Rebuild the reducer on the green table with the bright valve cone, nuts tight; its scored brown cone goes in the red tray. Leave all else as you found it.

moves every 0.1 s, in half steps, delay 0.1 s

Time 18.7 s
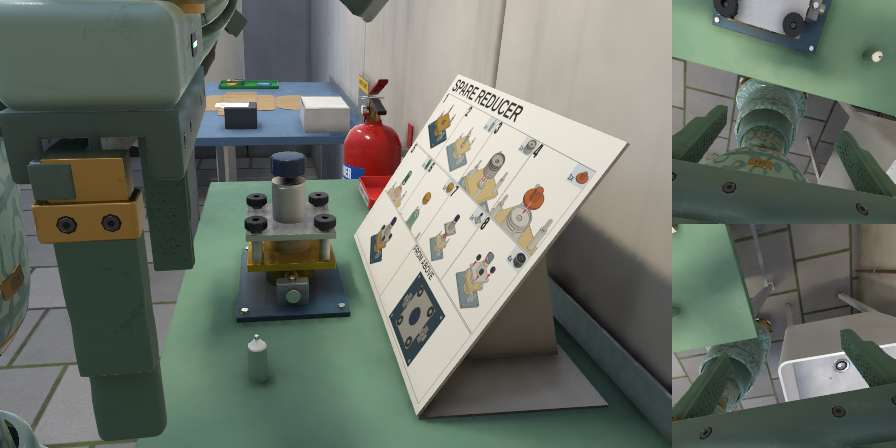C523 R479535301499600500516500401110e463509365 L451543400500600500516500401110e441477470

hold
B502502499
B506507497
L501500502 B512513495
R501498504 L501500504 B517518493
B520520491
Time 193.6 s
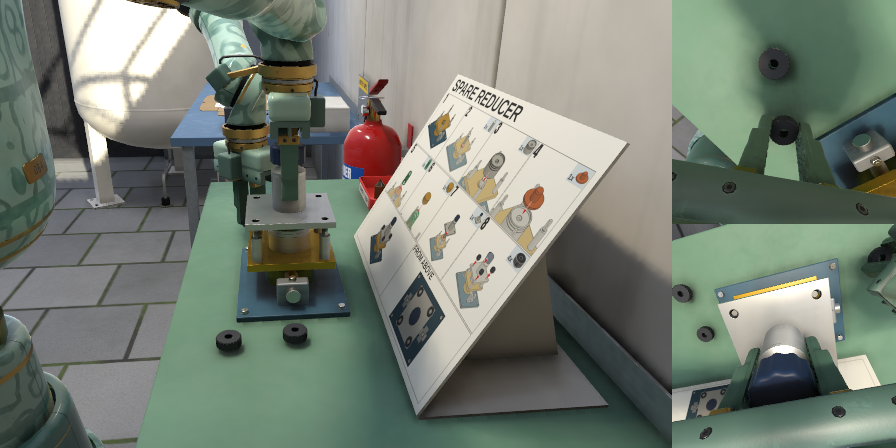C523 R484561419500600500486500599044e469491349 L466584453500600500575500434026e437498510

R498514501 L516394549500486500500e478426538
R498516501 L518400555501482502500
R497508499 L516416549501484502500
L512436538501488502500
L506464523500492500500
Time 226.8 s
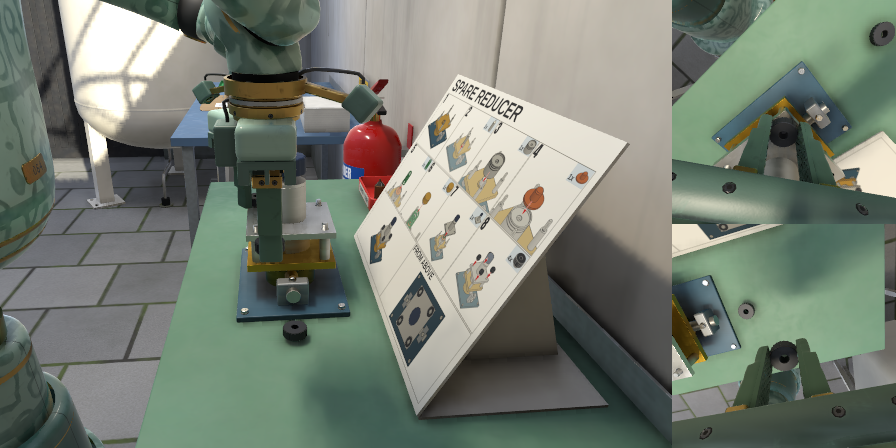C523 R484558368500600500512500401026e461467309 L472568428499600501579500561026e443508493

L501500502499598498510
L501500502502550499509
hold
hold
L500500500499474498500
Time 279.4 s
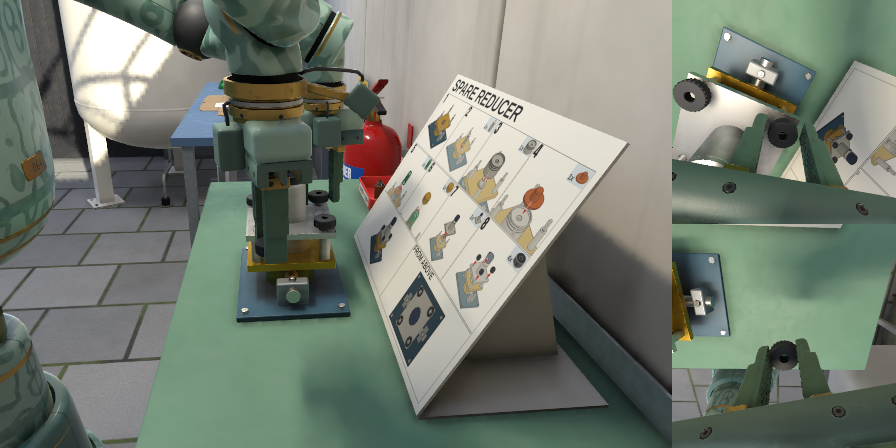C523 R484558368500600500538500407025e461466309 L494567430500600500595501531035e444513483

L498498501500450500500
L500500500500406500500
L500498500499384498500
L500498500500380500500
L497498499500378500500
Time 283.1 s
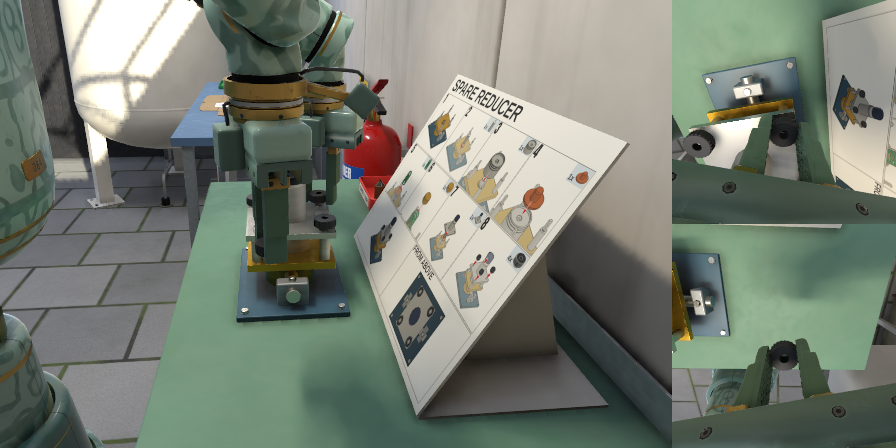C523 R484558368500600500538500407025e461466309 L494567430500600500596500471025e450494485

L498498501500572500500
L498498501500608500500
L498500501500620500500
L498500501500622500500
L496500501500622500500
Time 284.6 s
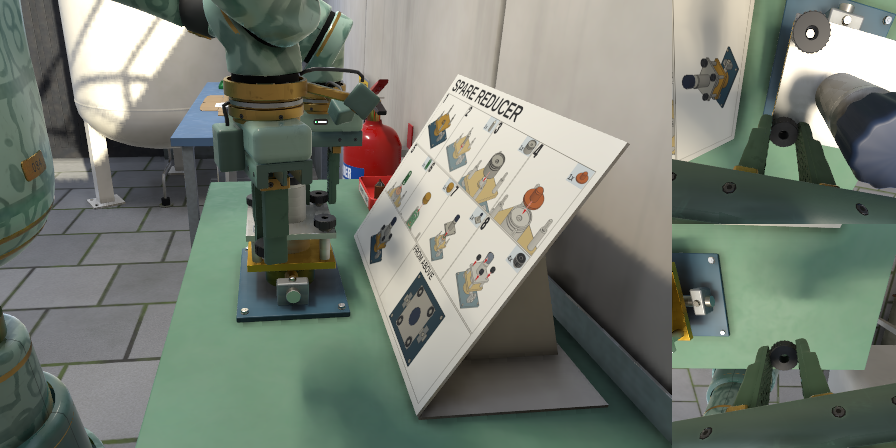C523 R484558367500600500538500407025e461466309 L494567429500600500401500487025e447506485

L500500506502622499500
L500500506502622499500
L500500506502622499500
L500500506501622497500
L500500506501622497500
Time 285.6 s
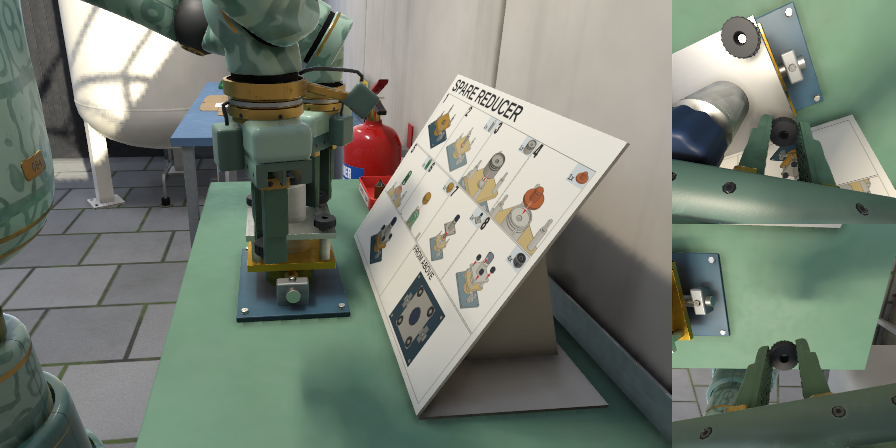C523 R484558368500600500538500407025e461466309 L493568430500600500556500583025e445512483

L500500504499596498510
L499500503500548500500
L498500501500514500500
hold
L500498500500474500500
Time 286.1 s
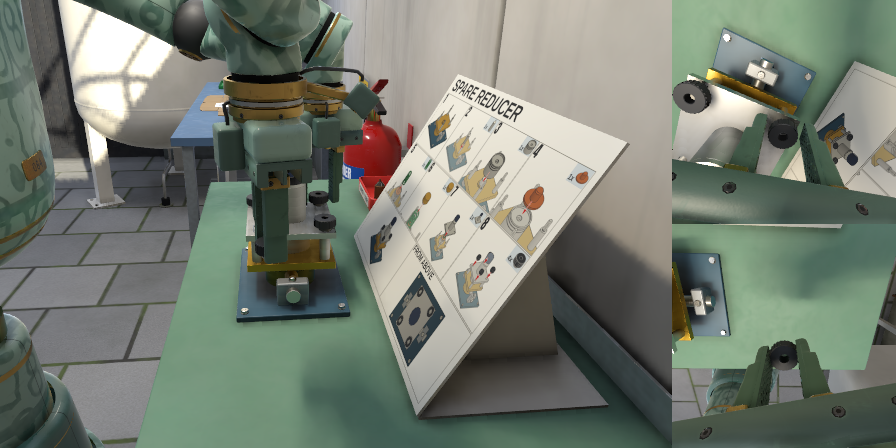C523 R484558368500600500538500407025e461466309 L494568430500600500595500531035e444514483

L500498500500426500500
L500498500500392500500
L500498500500380500500
L500500500500378500500
L498500501500378500500
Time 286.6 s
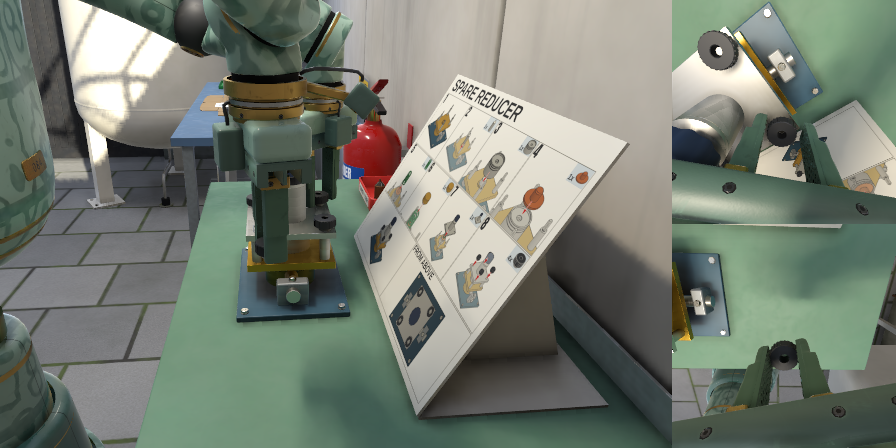C523 R484558368500600500538500407025e461466309 L494568430500600500556500583035e445512484

L497498499500378500500
L499498498500378500500
L500500500500378500500
L500498500500378500500
L498498501500380500500
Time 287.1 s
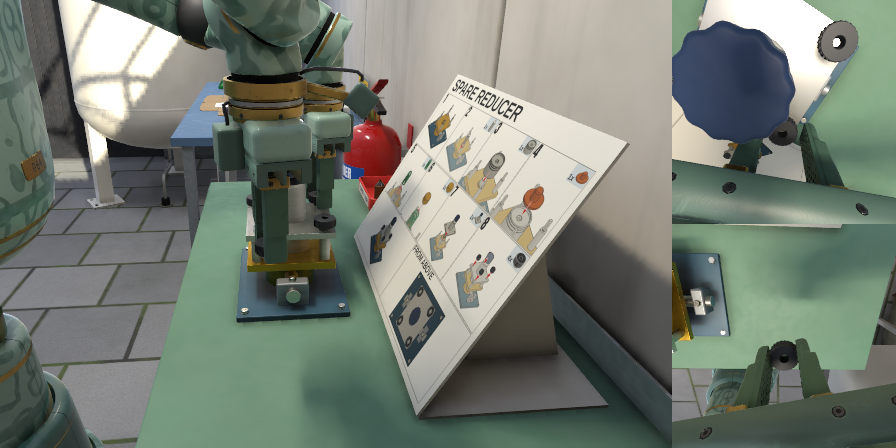C523 R484558368500600500538500407025e461466309 L494568430500600500452500588035e446509484

L498498501500380500500
L498500501500378500500
L500498500500378500500
L500500500500378500500
L500498500500378500500
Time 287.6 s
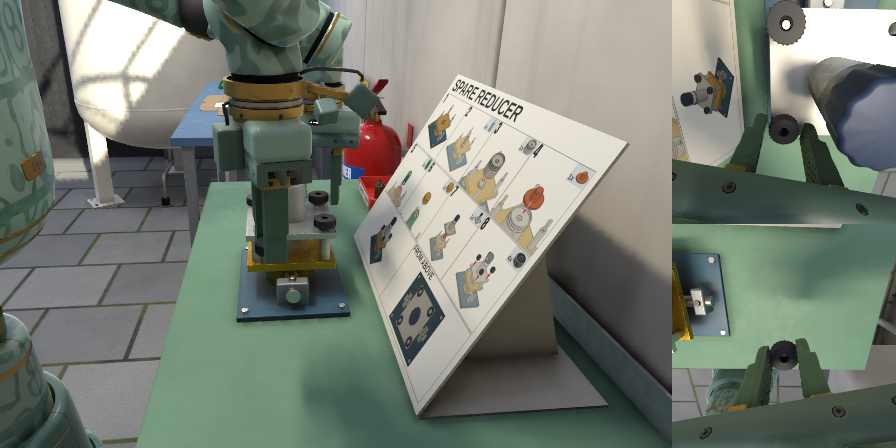C523 R484558368500600500538500407025e461466309 L494568430500600500400500509035e447506485

L498498501500378500500
L497498499498380501500
L499498498498380501500
L500500500500378500500
L500500500500378500500
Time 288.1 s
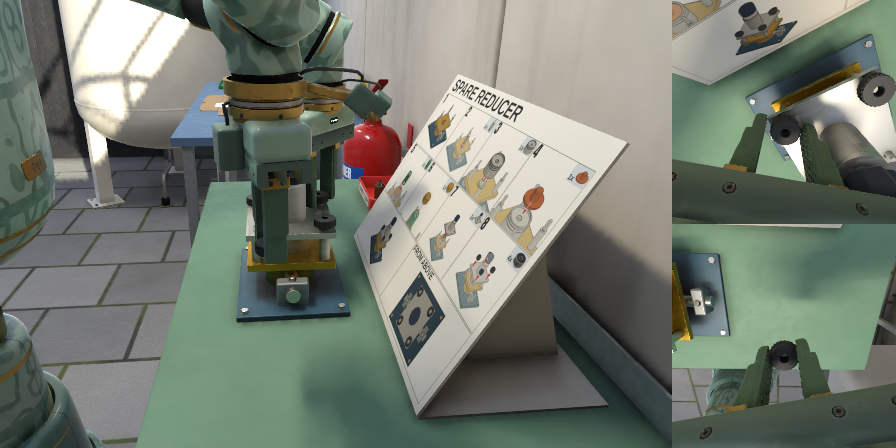C523 R484558368500600500538500407025e461466309 L494568430500600500455500411035e448502485

L498498501500378500500
L498498501500378500500
L500498500500380500500
L499500498500380500500
L499498498499378498500
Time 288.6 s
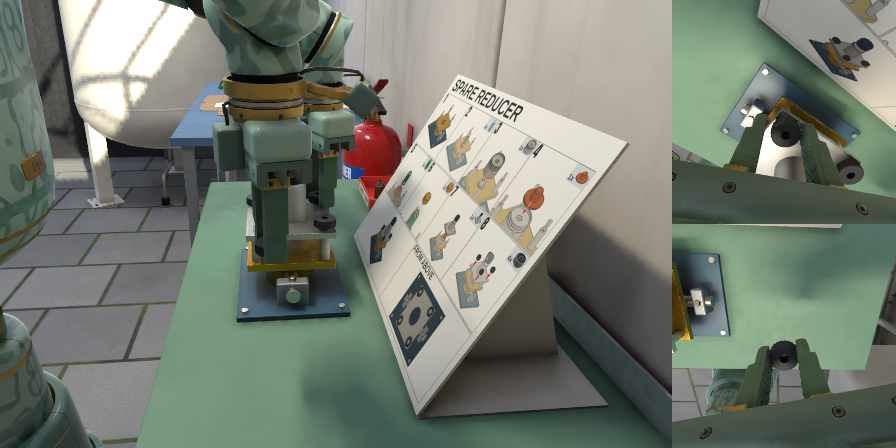C523 R484558368500600500538500407025e461466309 L494568430500600500559501419035e449498485

L498498501499404498500
L498498501498450501500
hold
L500500500500500500500
hold
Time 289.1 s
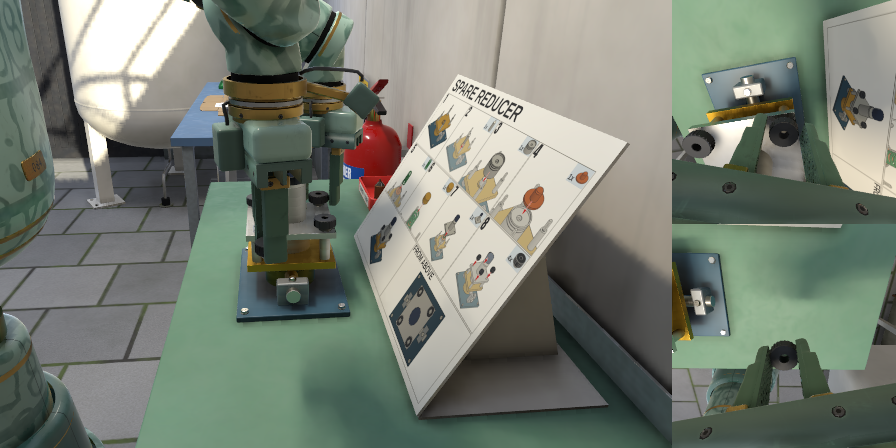C523 R484558368500600500538500407025e461466309 L494568430500600500596500472035e450495485

L498500501500500500465
L498498501500500500500
hold
hold
L498498501500526500500
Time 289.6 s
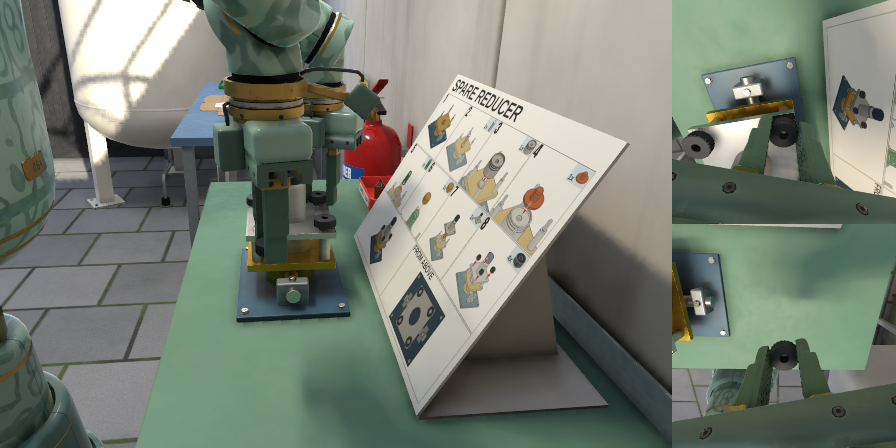C523 R484558368500600500538500407025e461466309 L494568430500600500596500472026e450495485

L498498501500572500500
L498498501500608500500
L498498501500620500500
L498498501500622500500
L496498501500622500500
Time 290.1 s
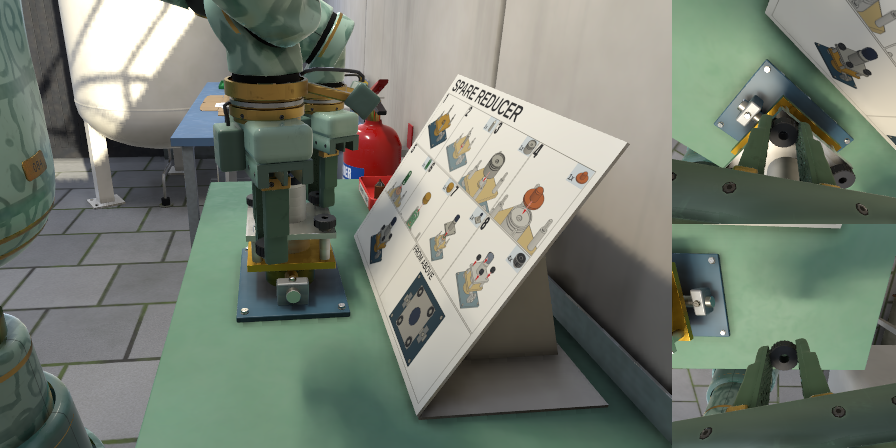C523 R484558368500600500538500407025e461466309 L494568430500600500550500413026e449498485

L496498501500622500500
L497498503500622500500
L497500503500622500500
L497500503500622500500
L498500505500622500500
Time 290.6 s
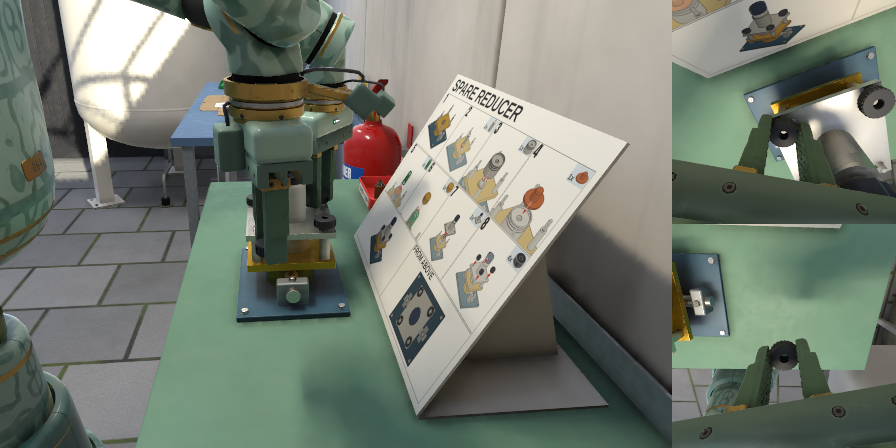C523 R484558367500600500538500407025e461466309 L494568429500600500446500416026e448502485

L498500505500622500500
L498500505502622499500
L498500507502620499500
L498500507502620499500
L498500507501622497500
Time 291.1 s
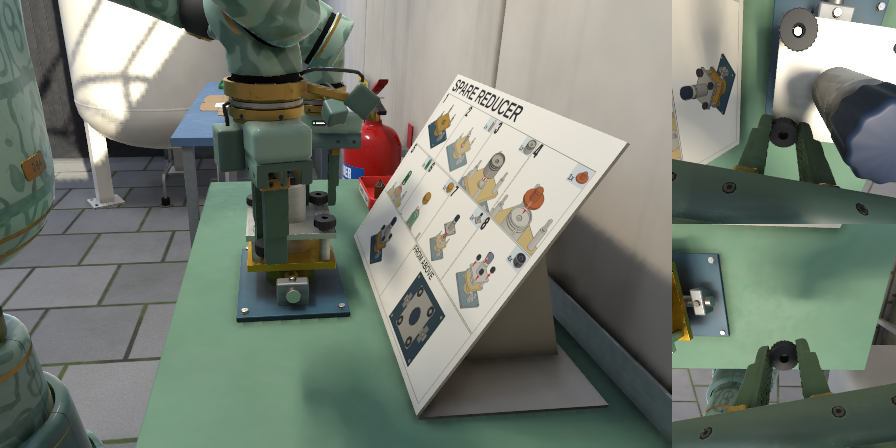C523 R484558367500600500538500407025e461466309 L494568429500600500400500509026e447506484

L500500506499622498500
L500500506500622500500
L500500506502622499500
L500500506501622497500
L502500506501622497500
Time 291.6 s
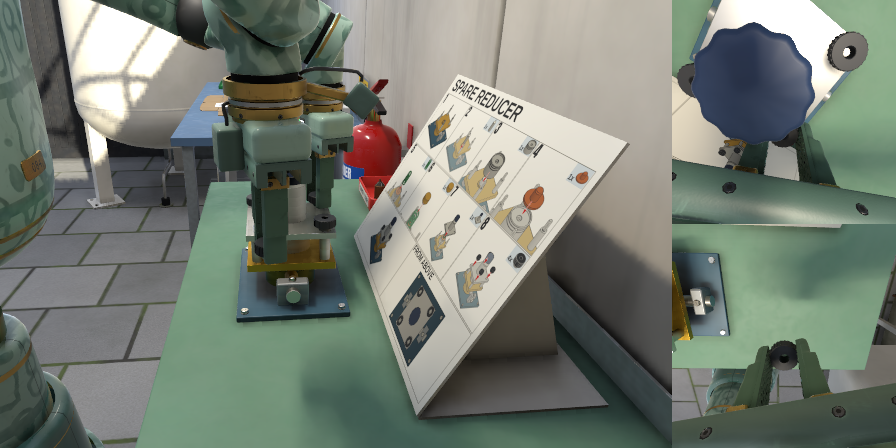C523 R484558368500600500538500407025e461466309 L493568429499600500463500593026e446509484

L502500506499620498500
L502500506500620500500
L501500504500622500500
L501500504500622500500
L501500504500622500500
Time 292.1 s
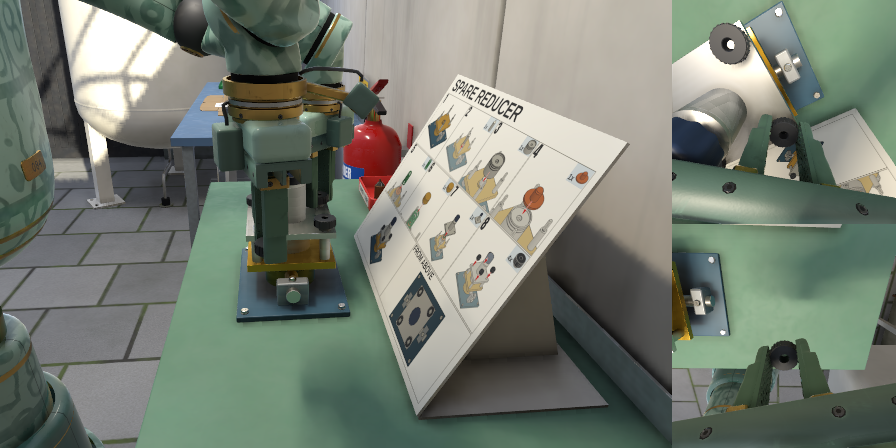C523 R484558368500600500538500407025e461466309 L493568430500600500565500576026e445512483

L501500502500596500510
L501500502500548500500
L499500503500514500500
L498500501
L498500501500474500500
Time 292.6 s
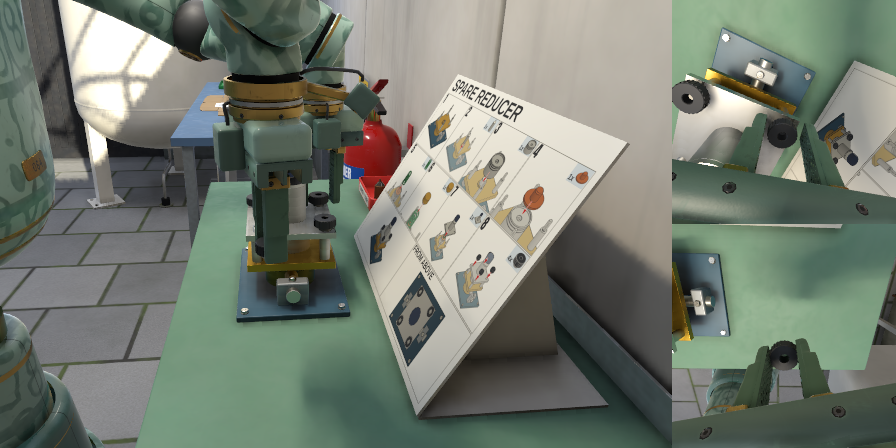C523 R484558368500600500538500407025e461466309 L494568430500600500595500531036e444514483

L499498498500426500500
L500498500499392498500
L500498500499380498500
L498500501500378500500
L497498499500378500500
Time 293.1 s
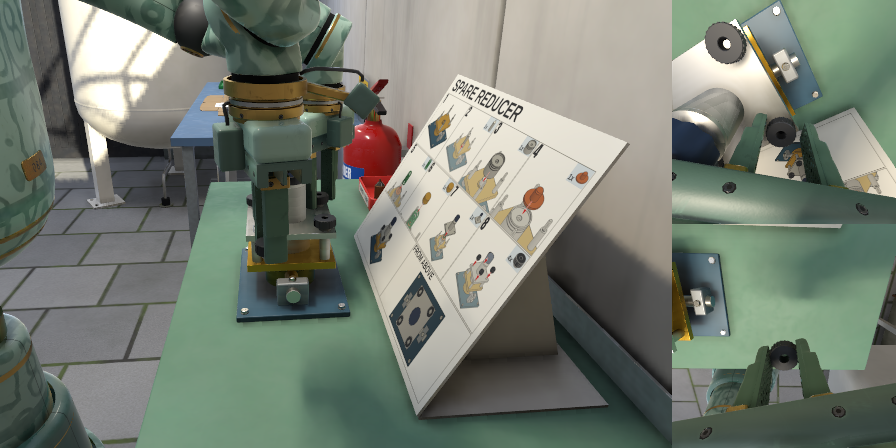C523 R484558368500600500538500407025e461466309 L494568430500600500547500588036e444512484

L499498498500378500500
L500498500500378500500
L500500500500378500500
L498500501500378500500
L500498500500380500500
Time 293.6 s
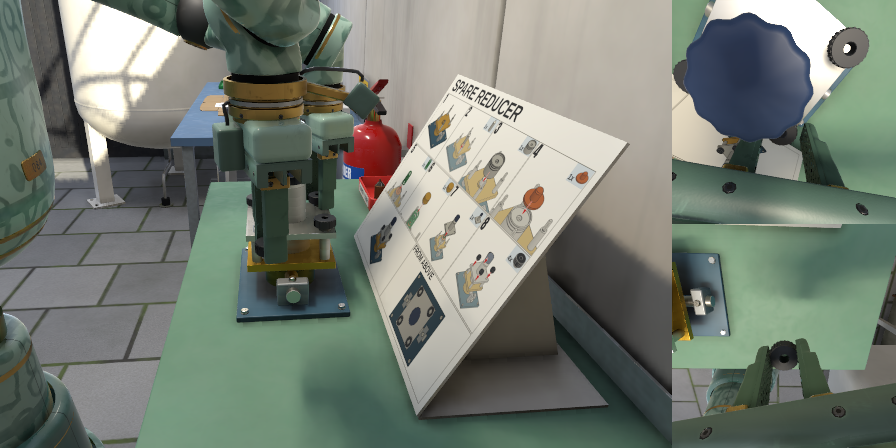C523 R484558368500600500538500407025e461466309 L494568430500600500443500582036e446509484

L500498500500380500500
L498498501500378500500
L497498499500378500500
L497498499500378500500
L500500500500378500500
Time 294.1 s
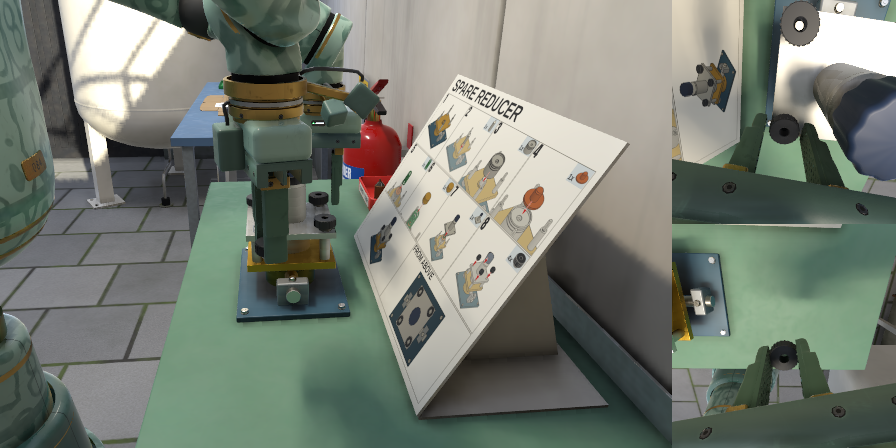C523 R484558368500600500538500407025e461466309 L493568430500600501401500488036e447506485

L500498500499378498500
L500498500497380499500
L498498501498380501500
L498498501498378501500
L497500499500378500500
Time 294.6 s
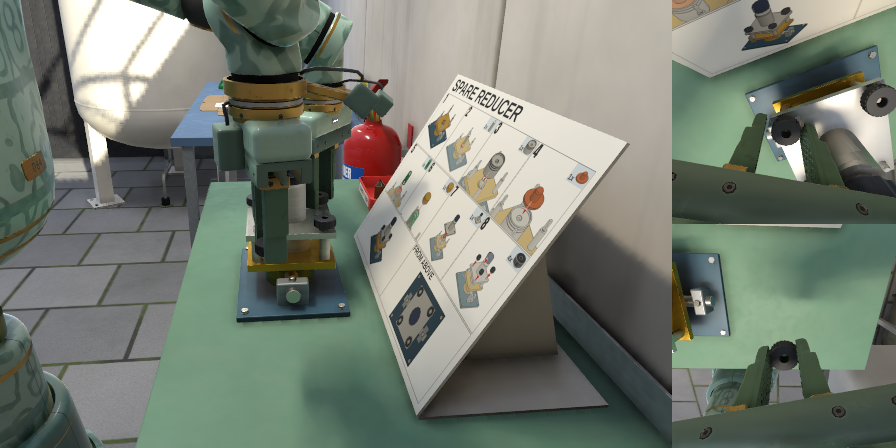C523 R484558368500600500538500407025e461466309 L494568430500600500465500406036e448502486

L500500500500378500500
L500498500500378500500
L500498500498378501500e509476501
L499498498498380501500
L498500501500380500500
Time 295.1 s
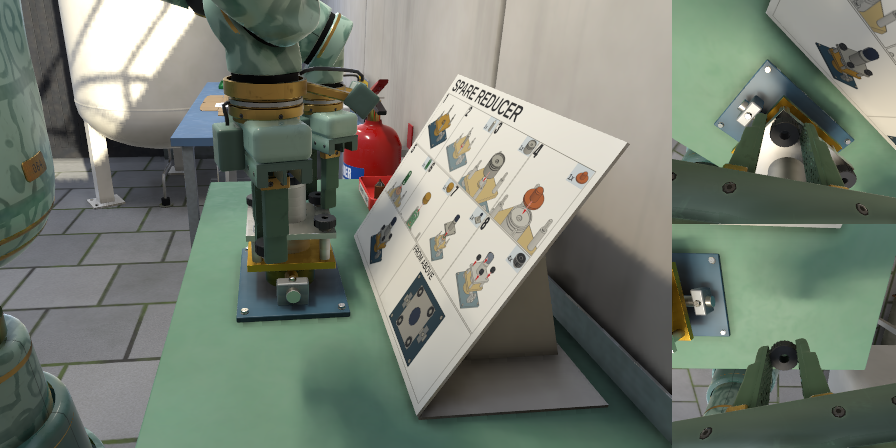C523 R484558368500600500538500407025e461466309 L494568430500600500567500426036e449498485

L498498501500404500500
L498498501500450500500
hold
hold
L499498498500502500464
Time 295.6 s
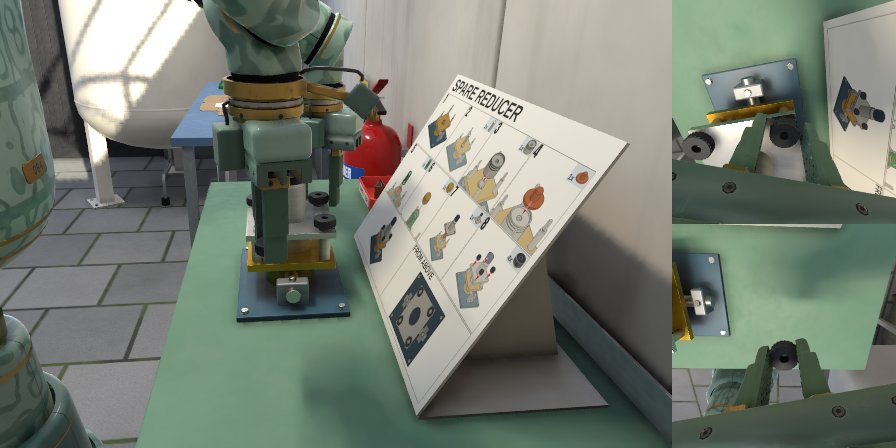C523 R484558368500600500538500407025e461466309 L493568430500600500596500472036e450494485

hold
hold
hold
L498500501500508500500
L498500501500550500500
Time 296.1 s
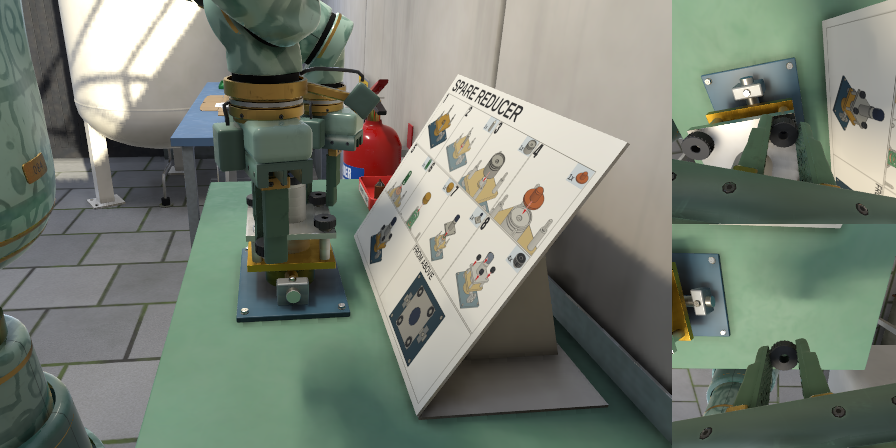C523 R484558368500600500538500407025e461466309 L494568430500600500596500471026e450494485

L498500501500596500500
L498500501500618500500
L498500501500624500500
L496500501500626500500
L496500501500626500500
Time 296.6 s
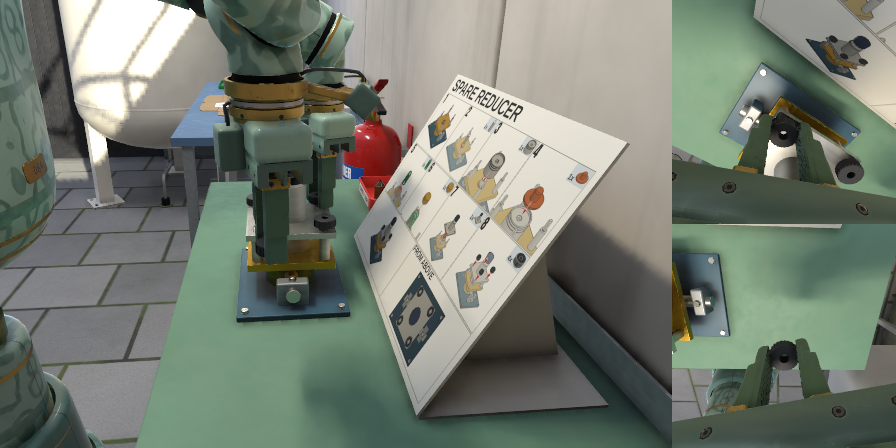C523 R484558368500600500538500407025e461466309 L494568430500600500537500407026e450498485

L496500501500624500500
L497500503500624500500
L495500504500626500500
L496498506500626500500
L496498506500626500500
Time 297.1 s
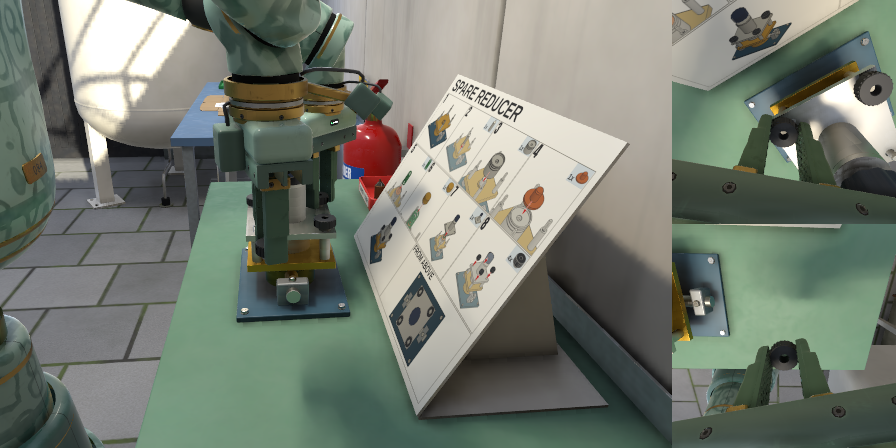C523 R484558367500600500538500407025e461466309 L494568429500600500441500419026e448503485

L498498505502624499500
L498498507502626499500
L498498507502626499500
L498498507502626499500
L500498506502624499500
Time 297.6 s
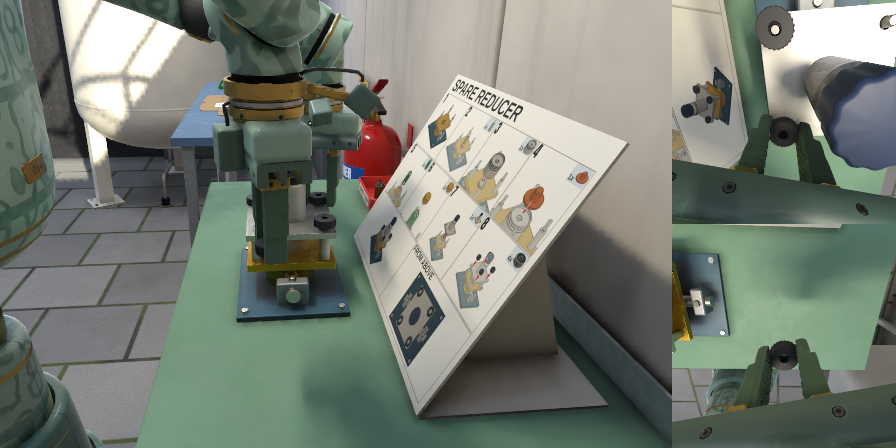C523 R484558368500600500538500407025e461466309 L494568430500600500404500529026e447507485

L499498503502626499500
L497498503502628499500
L496500501500630500500
L494500502500628500500
L495500504500628500500
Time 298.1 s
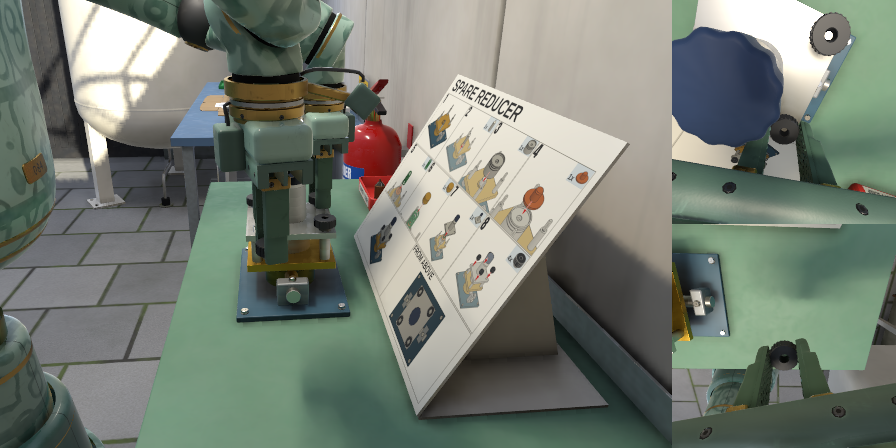C523 R484558368500600500538500407025e461466309 L494568430500600500483500599027e446510484

L498500505502628499500
L500500504502628499500
L500500504502620499500
L500500504500576500500
L501500502500532500500
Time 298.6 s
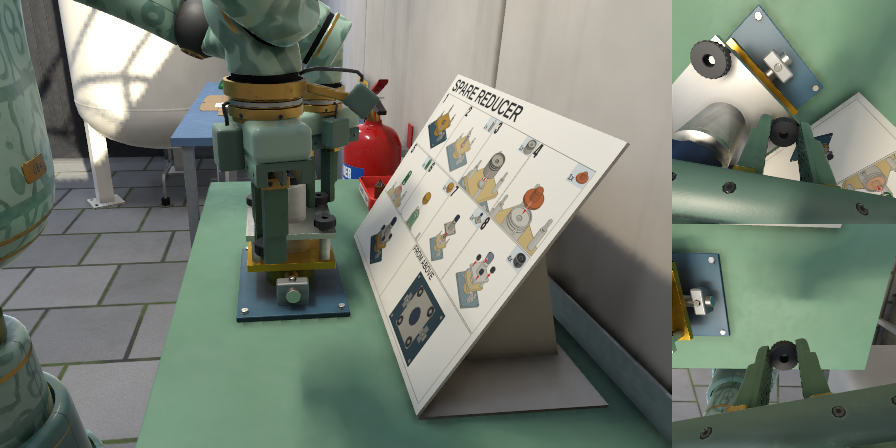C523 R484558368500600500538500407025e461466309 L493568430500600500578500562027e445513484

L501500502
hold
L501500502500502500510
L501500502500502500509
hold
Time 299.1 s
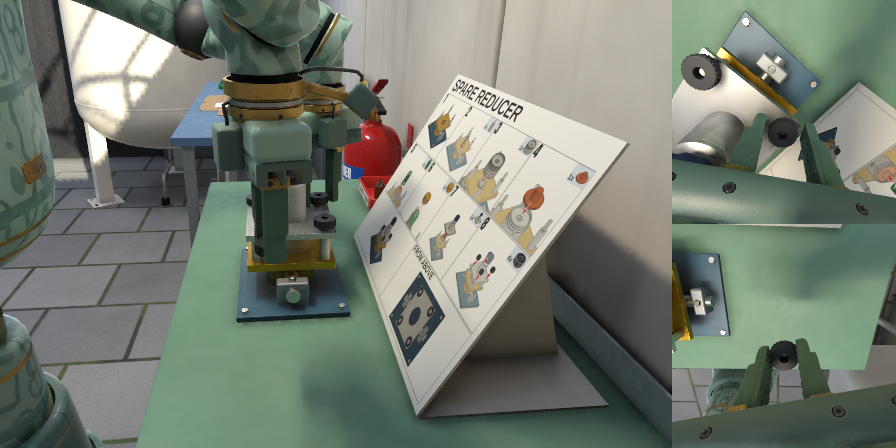C523 R484558368500600500538500407025e461466309 L494568430500600500582500557036e445513484

hold
L499494498
L499470498500496500500
R498498505 L498442501500492500500
R492494531 L489422510500486500500
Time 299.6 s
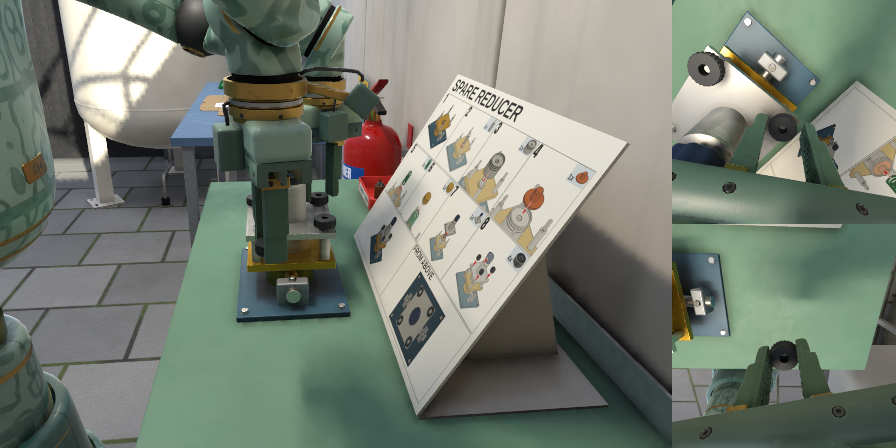C523 R484558368500600500538500407025e461466309 L494566430500600500582501557035e445512484

R484488561 L478416521500478500500
R479484589 L463440539500450500500
R475480605500498500500 L449472553500422500500
R473480612 L439492559500404500500
R472480610 L437496560499398503500
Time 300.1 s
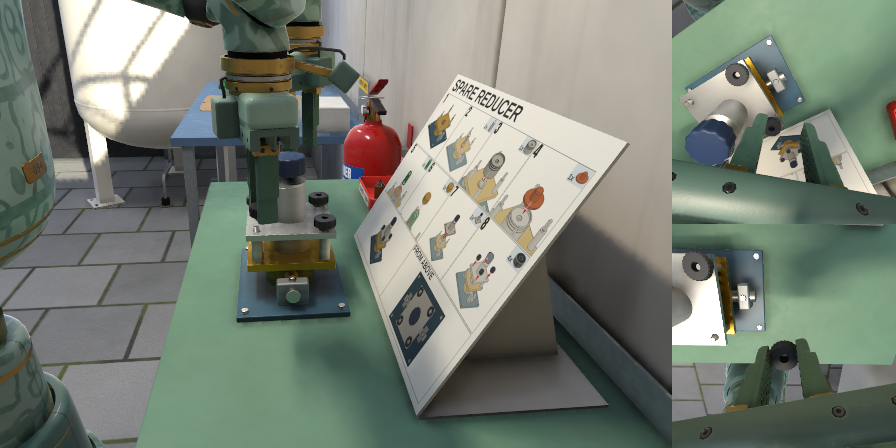C523 R480555384500600500538500408025e466465322 L487550437501600500557500582035e444501496

R477490594 L439496559499396503500
R481502575 L439496559501396502525
R489522545 L439498559501396502500
R495534517 L439498559501396502500
R500526500 L439496559498398501500
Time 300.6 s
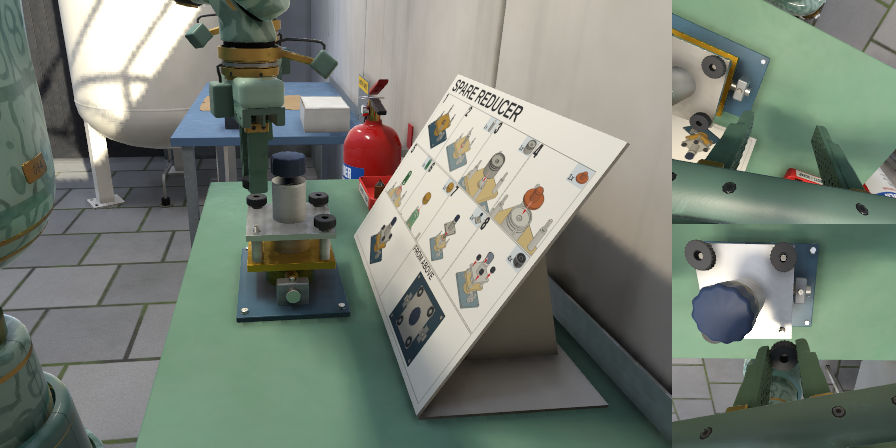C523 R475555406500600499538500408025e469467341 L471549452501600500470500595060e434494515

R499510498 L440496556498398501500
L443498553501406502500
L451498546501420502500
L472498527501452502500
L489500510501480502500
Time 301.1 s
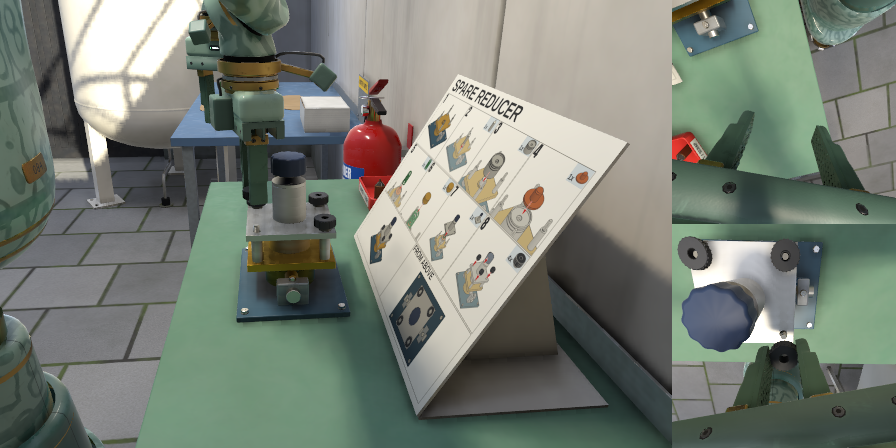C523 R474558406500600500538500408025e469469342 L456548467501600500407501536060e419488528

hold
L500500500500500500500
hold
R500500500500494500500
R500510500500460500500
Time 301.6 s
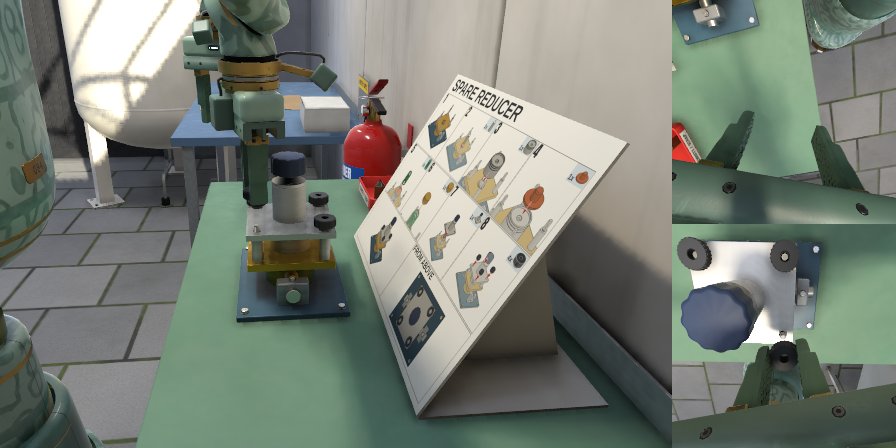C523 R475558406500600500539500408025e469469342 L455548468500600500406500533060e418487529

R498520501500426500500
R499528503500430500500
R500530500500452500500
R500524500500476500500
R498514501
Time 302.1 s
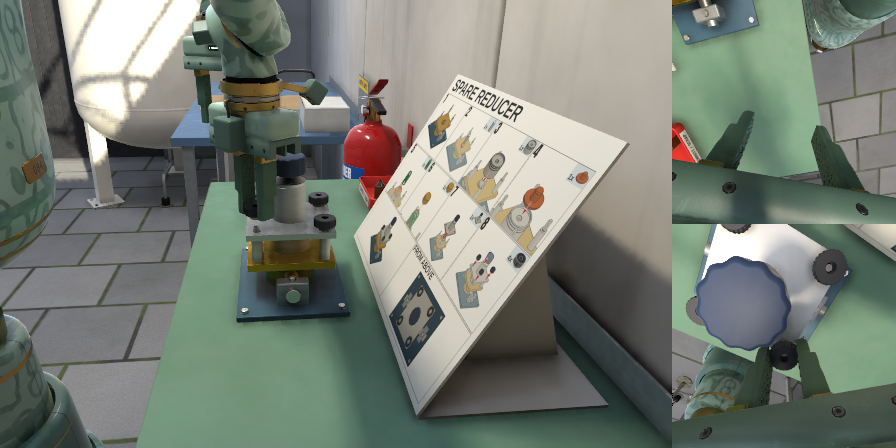C523 R475563406500600500575500434025e470471344 L455549468500600500406500533060e418488529

R498510501
R499508498
R499508498
R499508498
R500506500
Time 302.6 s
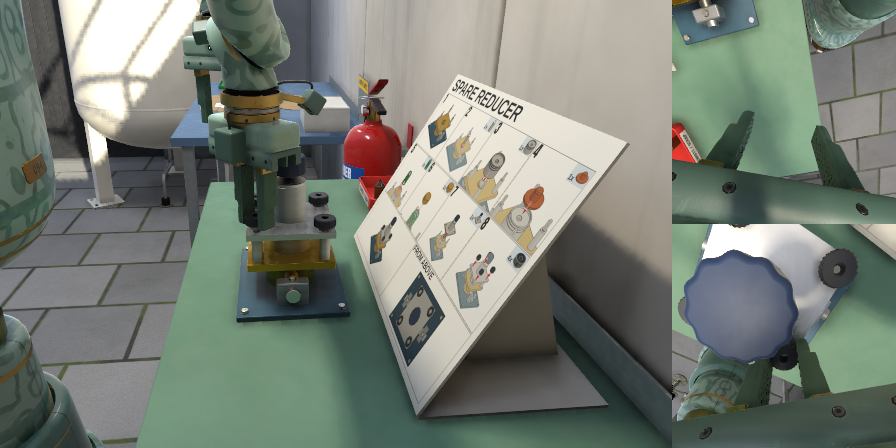C523 R474567407500600500577500437025e470474345 L455549468500600500406500533060e418488529

hold
hold
R499506498500548500500
R499506498499596498500
R499506498500620500500
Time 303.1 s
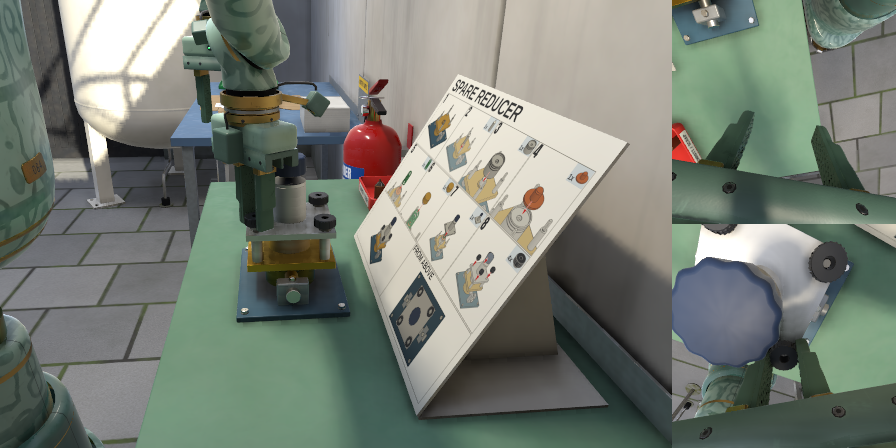C523 R474567407500600500562500422025e470474344 L455549468500600500406500533060e418488529

R499506498500622500500
R500506500500624500500
R500506500500624500500
R500506500500622500500
R500506500500622500500
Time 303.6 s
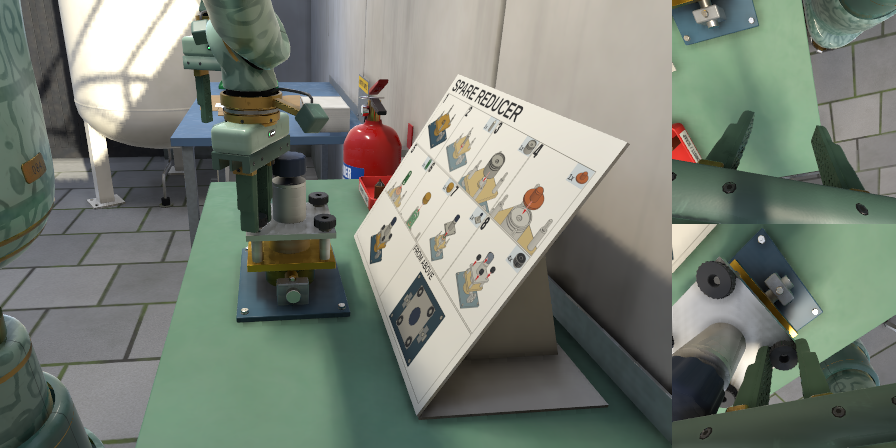C523 R474567406500600500460500408025e470478342 L455548467500600500406500533060e418488529

R500506500499624498500
R500506500499624498500
R500506500500624500500
R500506500500622500500
R500506500499622498500
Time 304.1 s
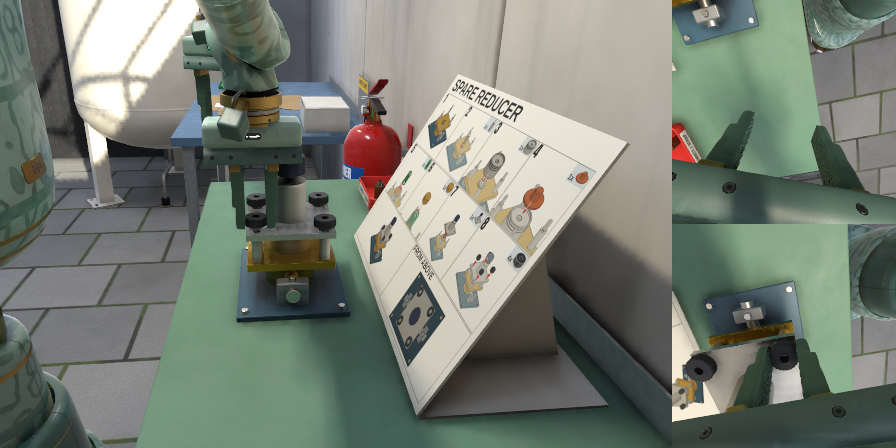C523 R474567406500600500400500493025e470484339 L455548468500600500406500533060e418488529

R500506500499624498500
R500506500499624498500
R499508498499624498500
R501508497499622498500
R501508497499622498500
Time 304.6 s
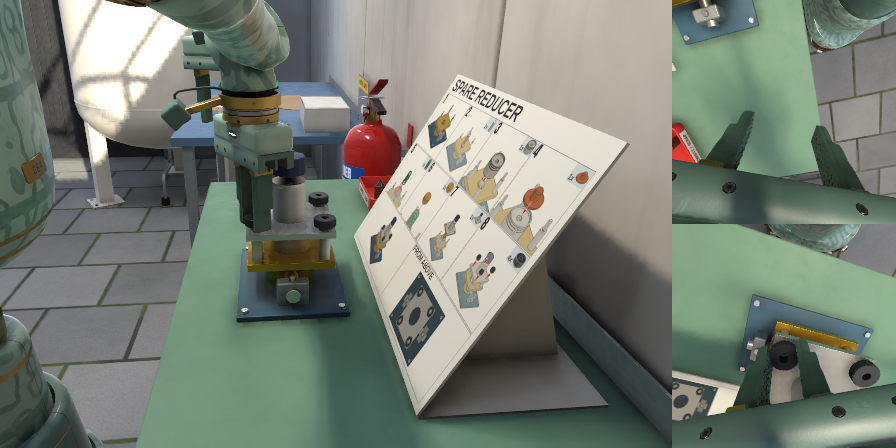C523 R474567407500600500448500585025e469491337 L455548468500600500406500533060e418488529

R501508497499624498500
R499508498499624498500
R499508498500624500500
R499508496498622501500e488546496
R499508496498624501500
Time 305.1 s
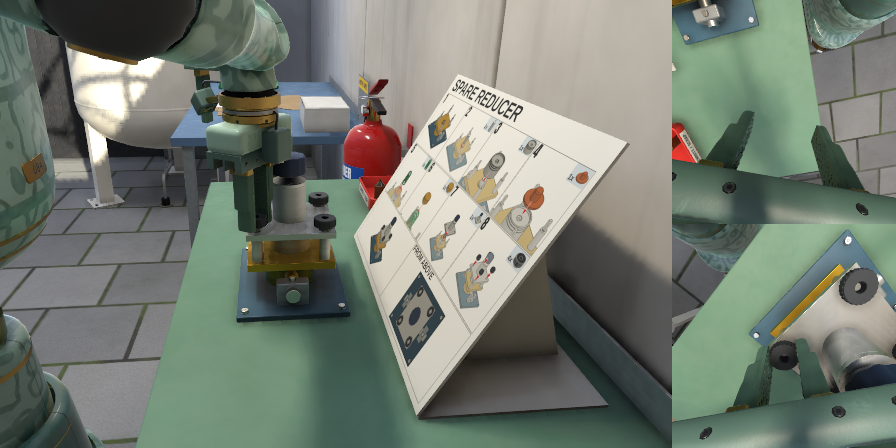C523 R474567407500600500551499586025e468499335 L455549468500600500406500533060e418488529

R499508496500624500500
R499508496498624501500
R499508496498614501510
R499508496498574501500
R497508497500532500500
